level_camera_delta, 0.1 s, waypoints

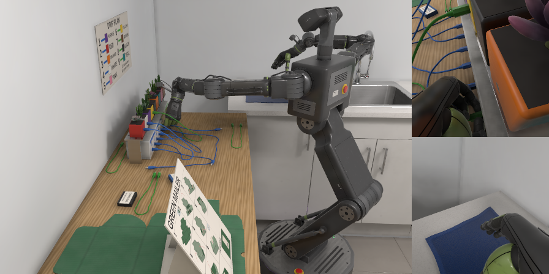R 419 565 2189, -37 90 -22, -52 0 86, 96, tips 15 -12 123, 21 106 124, 4 106 125, -13 107 122, -28 104 102. L -211 744 1773, -40 90 16, -5 -20 98, 0, tips 14 -37 106, 18 -58 109, 7 -45 62, -10 -43 56, -22 -42 51. Base. Camera 764, 0 41 91, 100 1 0

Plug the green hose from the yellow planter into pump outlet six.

R499501501500500500500t500500500i500500500 L497498501500501501500t506478484i505523482m500501501r500500500l500500500 B500500500
